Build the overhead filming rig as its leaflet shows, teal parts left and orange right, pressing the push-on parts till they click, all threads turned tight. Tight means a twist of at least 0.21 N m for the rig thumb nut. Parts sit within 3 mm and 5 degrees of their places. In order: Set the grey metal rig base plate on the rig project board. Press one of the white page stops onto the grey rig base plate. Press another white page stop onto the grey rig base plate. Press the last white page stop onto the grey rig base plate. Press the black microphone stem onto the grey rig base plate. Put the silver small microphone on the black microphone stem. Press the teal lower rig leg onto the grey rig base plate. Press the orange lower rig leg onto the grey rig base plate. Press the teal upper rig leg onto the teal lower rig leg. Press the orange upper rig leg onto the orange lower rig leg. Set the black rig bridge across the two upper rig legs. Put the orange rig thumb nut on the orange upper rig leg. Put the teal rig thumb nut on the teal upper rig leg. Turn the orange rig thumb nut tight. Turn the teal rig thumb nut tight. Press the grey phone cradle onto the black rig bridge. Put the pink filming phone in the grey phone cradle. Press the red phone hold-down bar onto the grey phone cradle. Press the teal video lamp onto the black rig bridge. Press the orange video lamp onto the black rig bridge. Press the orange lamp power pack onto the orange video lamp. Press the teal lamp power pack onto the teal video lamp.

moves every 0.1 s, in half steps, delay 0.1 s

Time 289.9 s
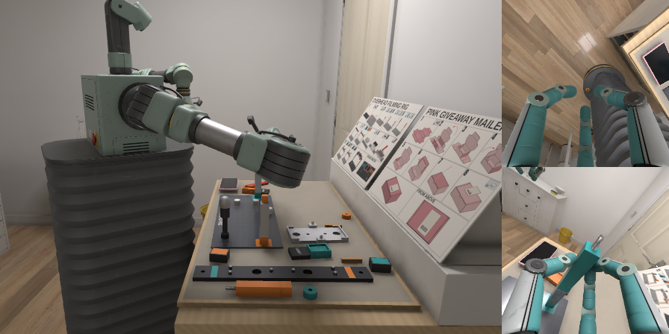C514 R510558554492522597600500508018t500476646i508511643m496511642e518542426 L429557632500600500598500481033t500524647i521488646m479488647e361506648

Rt500493500i510504501m488504502 L497372500
R498496496t500492500i513504502m485505503 L497392497
R500494492t500496500i514503503m484503504 L497420497
R503490481t500501500i510501502m488501503 L497452497
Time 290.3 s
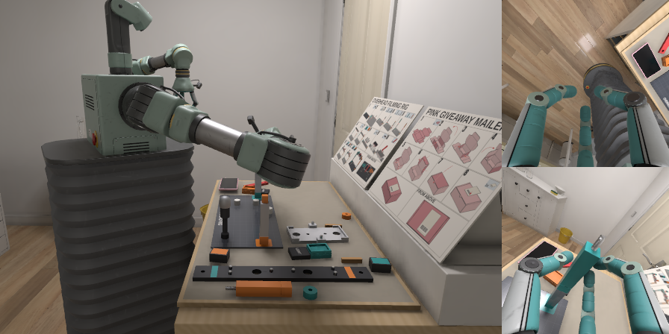C514 R510558554492522597600500508032t500469646i516514644m487514643e518542427 L429537632501600500598500481033t500524647i521488646m479488647e362498646

R505484472t500502500i506500502m492500502
R506474462
R504458457i502500501
R501440463
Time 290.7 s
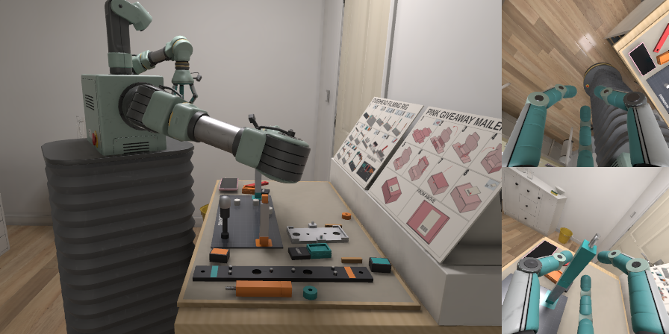C514 R511556551492522597600500508044t500469646i526515646m475515646e517538423 L429532632500600500598500481033t500524647i521488646m479488647e363495646

R499426475e498426479
R497430486m499500500
R497442494
R497464497
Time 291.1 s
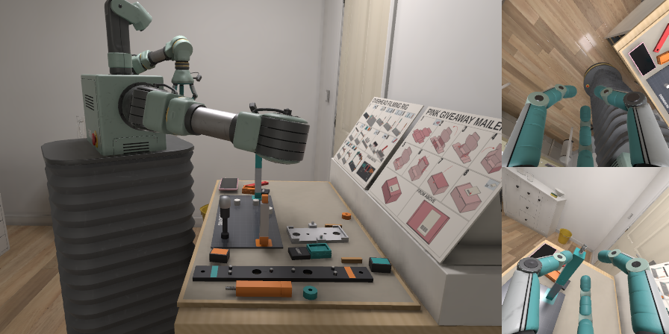C514 R512546546492522597600500508045t500469646i526515647m474515646e516527418 L429532632500600500598500481033t500524647i521488646m479488647e363495646

hold
hold
hold
hold
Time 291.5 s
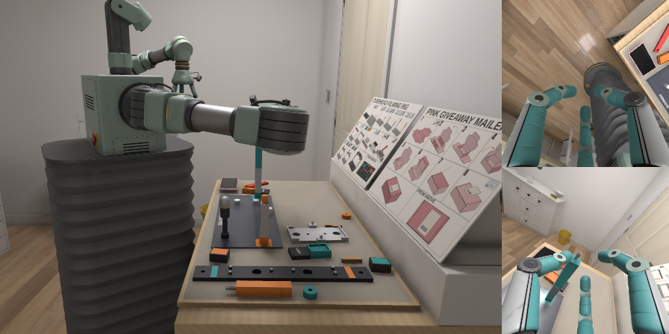C514 R512542545492522597600500508045t500469646i526515647m473515646e516524418 L429532632500600500598500481033t500524647i521488646m479488647e363495646

hold
B500500496
B500500488
B500500478
B500500470
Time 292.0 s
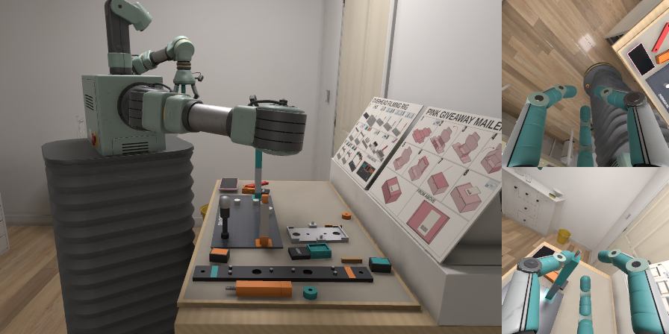C514 R513542543494522597600500506045t500469646i526515647m473515646e515524416 L431532631500600500598500478033t500524647i521488646m479488647e365495646

B499500462
B499500454
B500500446
B500500440
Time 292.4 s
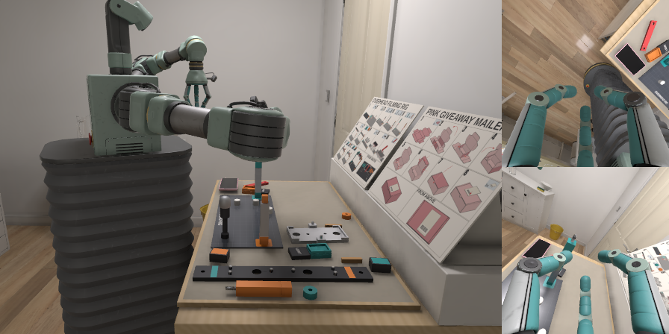C514 R516542529506522597600500493045t500469646i526515647m473515646e504524404 L446532627500600500594500466033t500524647i521488646m479488647e381495649

B499500434
B499500429
B499500425
B499499422
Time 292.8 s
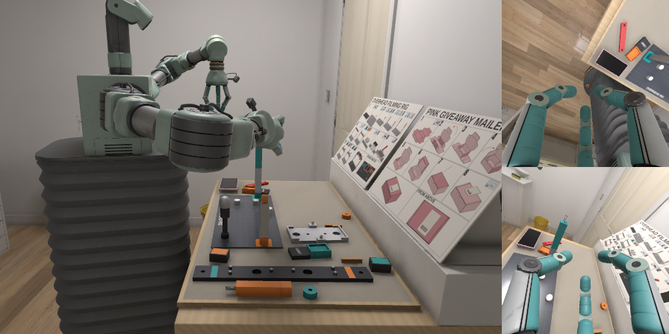C514 R518542505526522594596500473045t500469646i526515647m473515646e481524386 L469532615500600500585500448033t500524647i521488646m479488647e408495651

B499499419
B499500418
B499500418
B500500418
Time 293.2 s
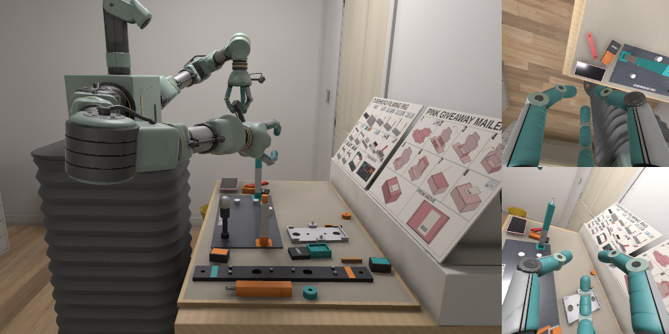C514 R513542477548522585587500451045t500469646i526515647m473515646e449524370 L493532595500600500570500429033t500524647i521488646m479488647e442495645

B500500419
B499500422
B499500426
B499500430
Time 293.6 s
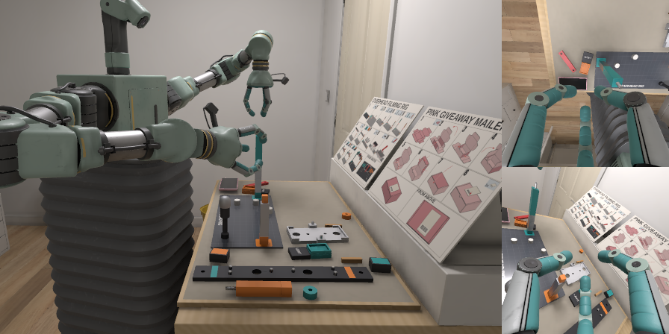C514 R502542451567522571573500431045t500469646i526515647m473515646e414524363 L511532571500600500551500414033t500524647i521488646m479488647e474495631

B499500435
B499500441
B500500448
B500500456
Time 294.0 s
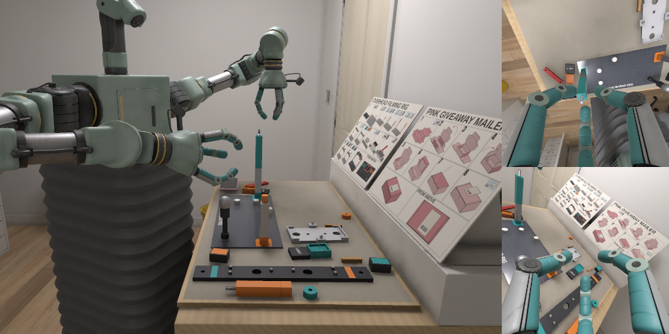C514 R489542433579522557558500419045t500469646i526515647m473515646e385524363 L520532549500600500534500406033t500524647i521488646m479488647e496495614

B500500464
B500500472
B500500480
B500500489
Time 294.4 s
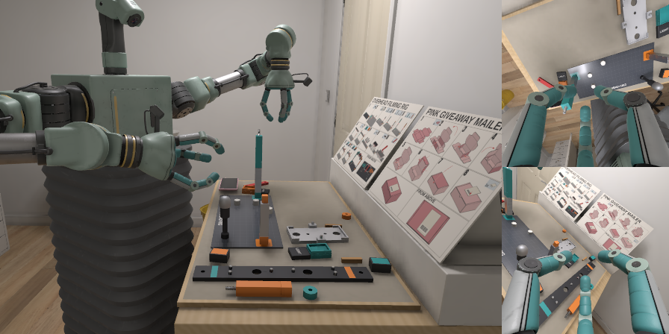C514 R481542425585522549550500413045t500469646i526515647m473515646e369524366 L524532537500600500524500403033t500524647i521488646m479488647e508495603

hold
hold
hold
hold
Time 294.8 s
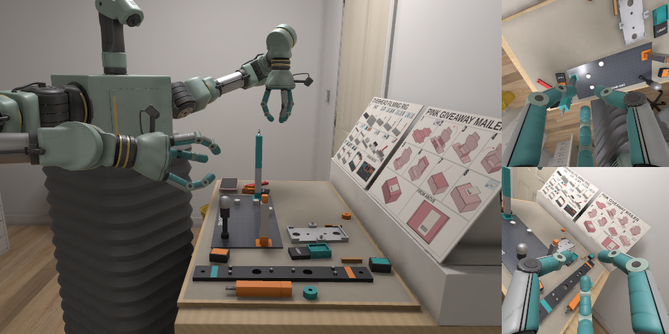C514 R480542424585522548549500413045t500469646i526515647m473515646e366524367 L524532535500600500523500403033t500524647i521488646m479488647e510495601

hold
R501508499499502507500t500498500i502501500m498501500
R507520495496504516500
R518540489493508531500
R528558485489510547500
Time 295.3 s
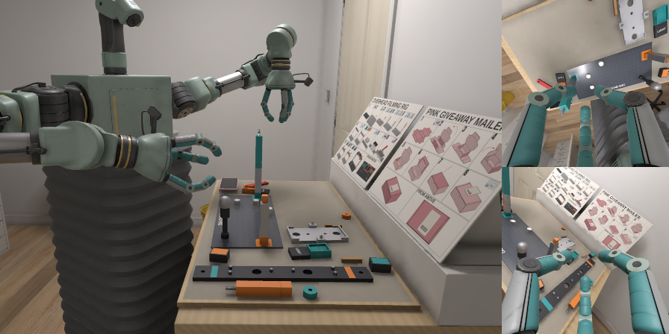C514 R481543423585525547548501412048t500468646i528516647m472516646e367524367 L524532535500600500523500403033t500524647i521488646m479488647e510495601

R535574480485514560500
R540584477484518567500
R541588476482522570500
R543590474482524570500e635456513
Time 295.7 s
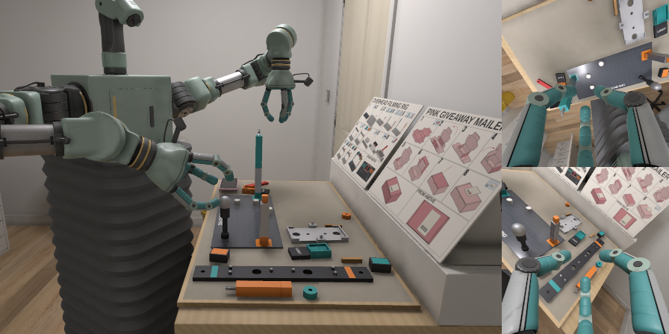C514 R486555420576552539540509409050t500467646i528516647m471516646e378521366 L524532535500600500523500403033t500524647i521488646m479488647e510495601

R543592474479526570500
R543592474477526569500
R543592477474528566500
R543592477474528563500
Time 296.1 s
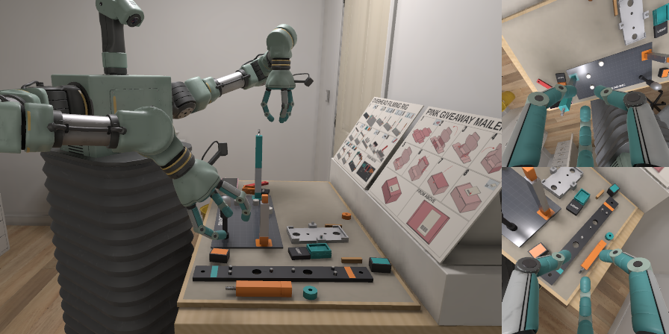C514 R493572415553581523523512403050t500467646i528516647m471516646e400514368 L524532535500600500523500403033t500524647i521488646m479488647e510495601

R539588479475526556500
R533580482479522546500
R522564488484516532500
R512546492
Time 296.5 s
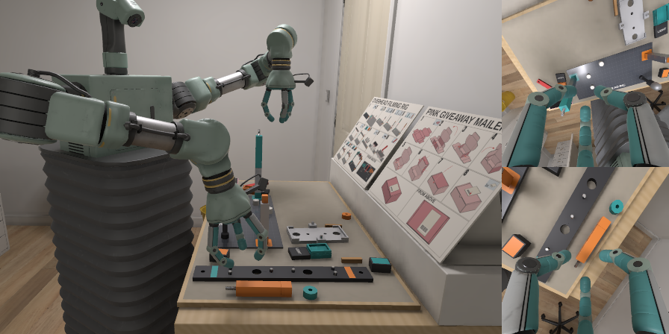C514 R499587411525597505506504400050t500467646i528516647m471516646e423511377 L524532536500600500523500403033t500524647i521488646m479488647e509495601

R503526497496504507500
hold
hold
hold
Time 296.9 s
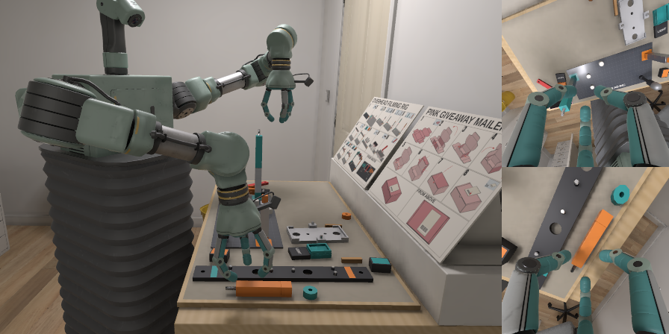C514 R501594410517598501502501400050t500467646i528516647m471516646e430513381 L524532536500600500523500403033t500524647i521488646m479488647e509495601

hold
hold
hold
R497498497
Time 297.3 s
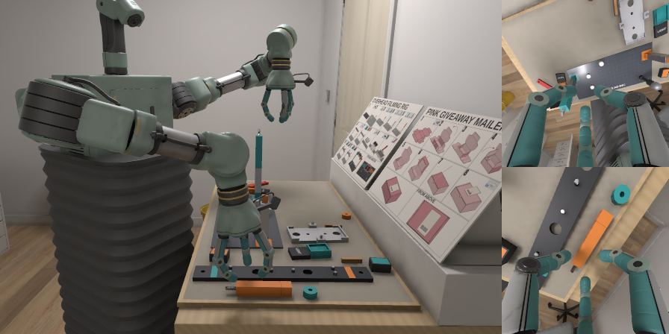C514 R501594410517598501502500400050t500467646i528516647m471516646e430513381 L524532536500600500523500403033t500524647i521488646m479488647e509495601

hold
hold
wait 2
R499502499
R499510499499502499500
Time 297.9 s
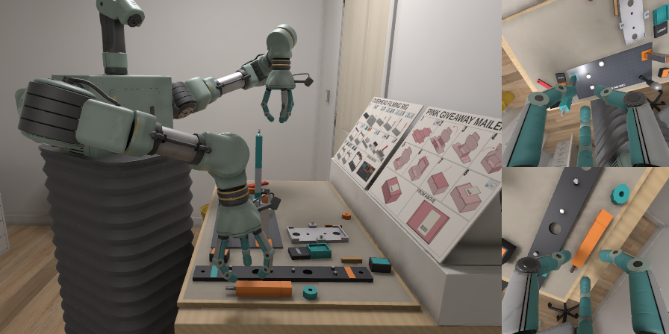C514 R501594410518598501502501400050t500467646i528516647m471516646e430513381 L524532536500600500523500403033t500524647i521488646m479488647e509495601

R500522497
R501532496
R503538497500502500500
R504540498
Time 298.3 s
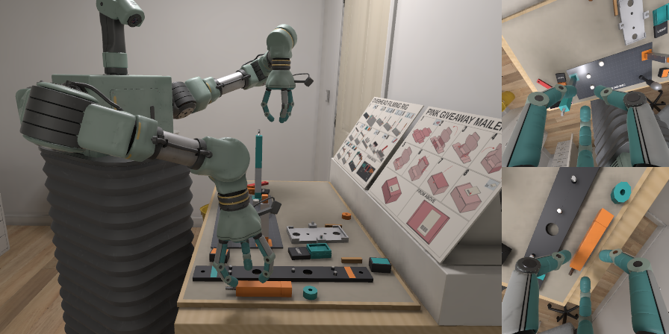C514 R502597409518598500501500400050t500467646i528516647m471516646e430515381 L524532536500600500523500403033t500524647i521488646m479488647e509495601

R503534500
R500526500
R500512500
hold
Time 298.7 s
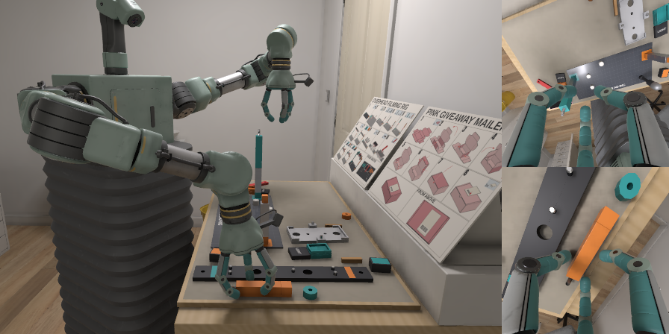C514 R502603409518598500500500400050t500467646i528516647m471516646e432519382 L524532536500600500523500403033t500524647i521488646m479488647e509495601

hold
hold
Rt500505500i495497500m504498500
hold
Ri495497500
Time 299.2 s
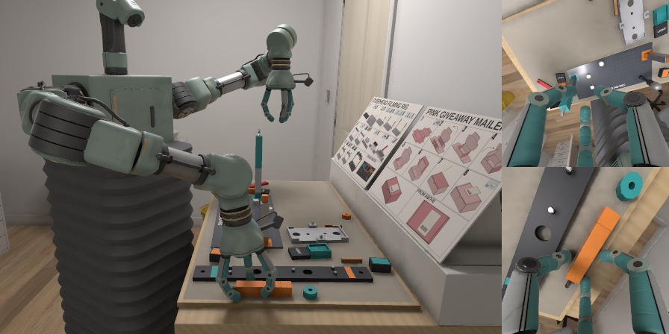C514 R503604409518598500500500400048t500468646i528516647m472516646e432520382 L524532536500600500523500403033t500524647i521488646m479488647e509495601

Rt500505500i495497499m504498500
Ri495497499m504498500
Rt500504500i495498500m504498500
Rt500505500i496498500m504498500
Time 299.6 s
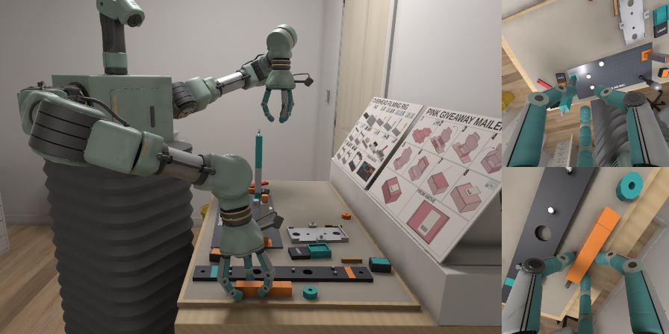C514 R503604409518598500500500400035t500474646i521512646m477514646e432520382 L524532536500600500523500403033t500524647i521488646m479488647e509495601

Rt500499500i501500500m504498500
Rt500499500m504497500
Rm504497500
Rm504497500
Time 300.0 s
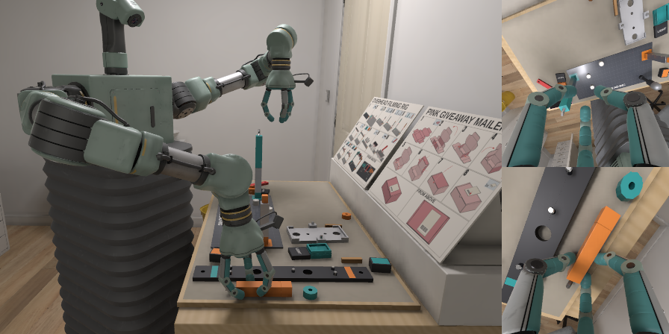C514 R503604409518598500500500400032t500474647i520512647m480512647e432520382 L524532536500600500523500403033t500524647i521488646m479488647e509495601

Rm505497500
Rm505496500
Rt500502499i499500500m502498499
Rt500510496i489494495m510493494
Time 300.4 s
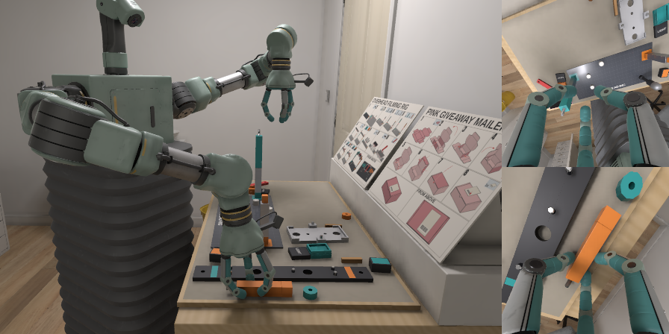C514 R503604409518598500500500400030t500474647i521512646m484510648e432520382 L524532536500600500523500403033t500524647i521488646m479488647e509495601

Rt500519492i480489489m519488487
Rt500523489i476486485m524484482
Ri483488489m520484485
Rt500523489i491488494m512483490
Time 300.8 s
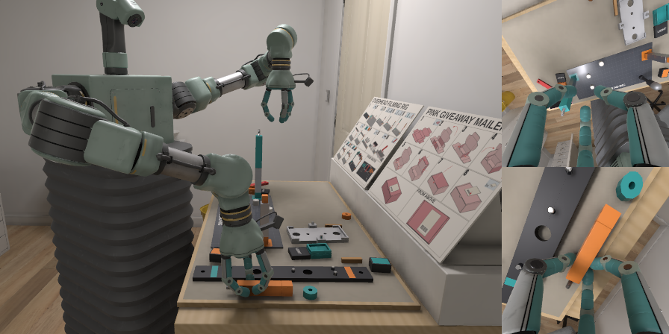C514 R503604409518598500500500400016t500476646i509509642m494510643e432520382 L524532536500600500523500403033t500524647i521488646m479488647e509495601

Ri494487495m509483491
Rm508482490
hold
Rt500522489i495486494m508481490
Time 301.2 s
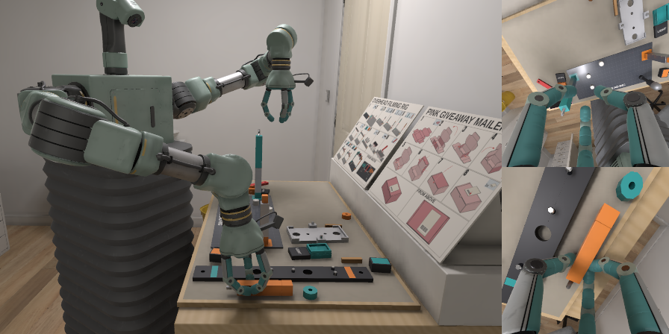C514 R503604409518598500500500400015t500476646i507509642m495509643e432520382 L524532536500600500523500403033t500524647i521488646m479488647e509495601

hold
Rt500530483i491483491m511478486
R497490500t500538475i482478482m520473476
R497480500t500539473i481478480m521473474
R497458503504506501500t500538474i481477480m521472474
R497440506511512502500t500536477i482477480
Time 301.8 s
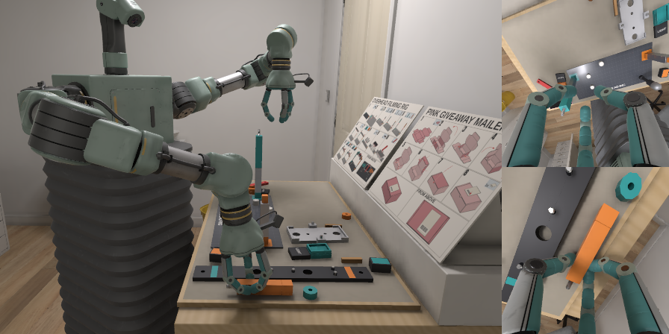C514 R503603409518598500500500400014t500476646i507509642m495509643e432519382 L524532536500600500523500403033t500524647i521488646m479488647e509495601

R499420513524522503500
R499410516537532504500i483477481m520471475
R501402520546542507500
R501400523551546509500i484477482m518471476
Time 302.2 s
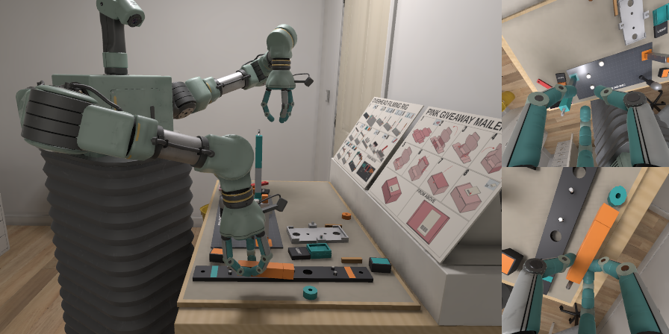C514 R503592411516598509490511401014t500476646i507509642m495509643e430515380 L524532536500600500523500403033t500524647i521488646m479488647e509495601

R501400525553548513500
R500400527554546518500
R501400528555546520500t500536476i485476483m517470476
R502400527555544523500
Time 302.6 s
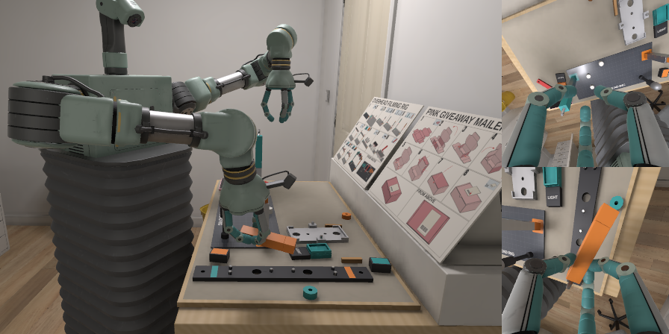C514 R503576416516593533463536414014t500476646i507509642m495509643e426513378 L524532536500600500523500403033t500524647i521488646m479488647e509495601

R501400525553542528500i486476484m516469477
R500400527554540530500
R501404531552538535500t500537476i487476484
R501414537551538536500
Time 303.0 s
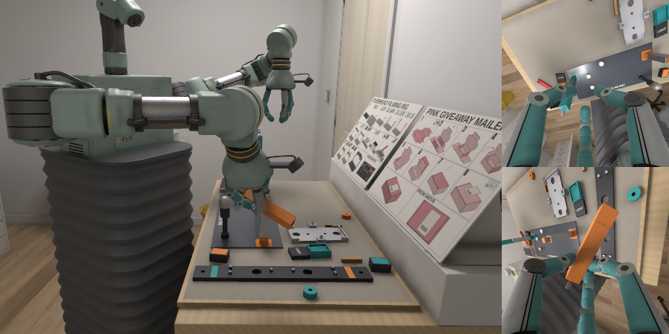C514 R504560421514582556438552441014t500476646i507508642m495508643e425512378 L524532536500600500523500403033t500524647i521488646m479488647e509495601

R503432549551534539500i488475484
R505452565551532542500t500537475m515470478
R507474580551528545500
R509488590551526547500i489474484
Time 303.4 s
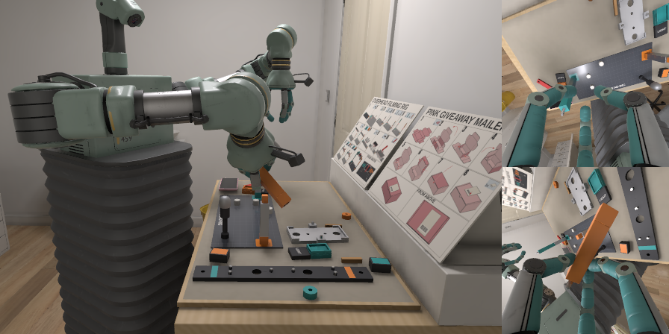C514 R505548429511565575418549470014t500476646i507508642m495508643e428514379 L524532536500600500523500403033t500524647i521488646m479488647e509495601

R510496596550522549500
R508500600549520550500e532558524
R508502600547516552500
R508504597547512552500
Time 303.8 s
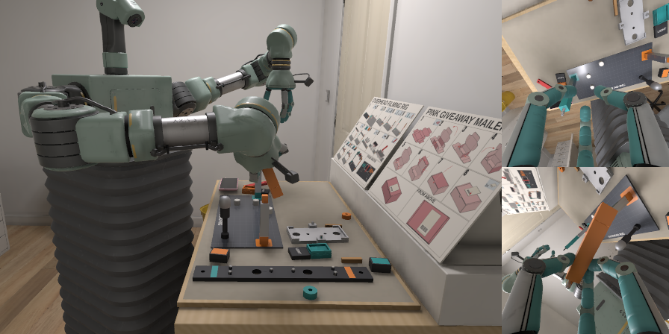C514 R507546445508544590405529494014t500475646i508507642m496508643e432523382 L524532536500600500523500403033t500524647i521488646m479488647e509495601

R508510586542510546500
R506516571534508537500
R500518547522506526500
R498518526m514471479
